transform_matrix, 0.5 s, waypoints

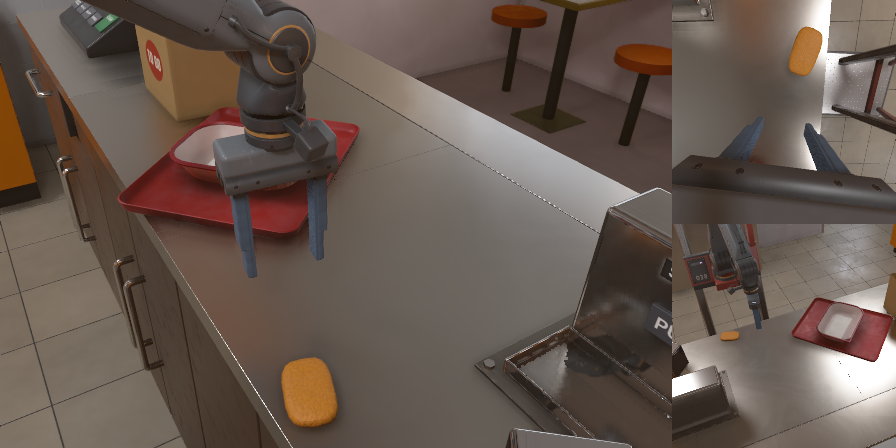R 571 58 92, 3 2 -100, -99 11 -3, 76. Camera 332 -501 550, 40 72 -56, 88 -48 1
matrix: -0.110 -0.993 0.029 0.571 -0.994 0.111 0.016 0.058 -0.019 -0.027 -0.999 0.092; gripper: 0.076

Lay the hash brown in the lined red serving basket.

matrix: -0.293 -0.956 0.007 0.545 -0.956 0.293 0.001 -0.045 -0.003 -0.007 -1.000 0.072
